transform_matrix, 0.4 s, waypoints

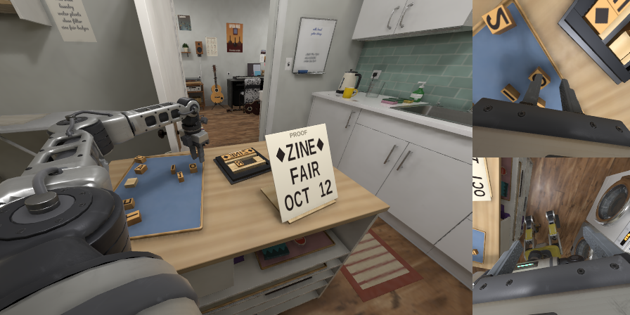R 300 -163 430, 0 0 -100, 0 -100 0, 110. L 385 569 69, 5 1 -100, 17 -99 0, 33. Base. Head 45 32. Camera 104 63 413, 60 60 -52, 71 -71 0
right matrix: 1.000 0.000 0.000 0.300 0.000 -1.000 0.000 -0.163 0.000 0.000 -1.000 0.430; gripper: 0.110
left matrix: 0.984 0.169 0.049 0.385 0.169 -0.986 0.013 0.569 0.051 -0.004 -0.999 0.069; gripper: 0.033
base: 0.000 0.000 0.000
head: 0.785 0.552

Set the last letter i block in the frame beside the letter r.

left matrix: 0.891 -0.454 0.001 0.311 -0.454 -0.891 -0.002 0.631 0.002 0.001 -1.000 0.060
head: 0.772 0.546
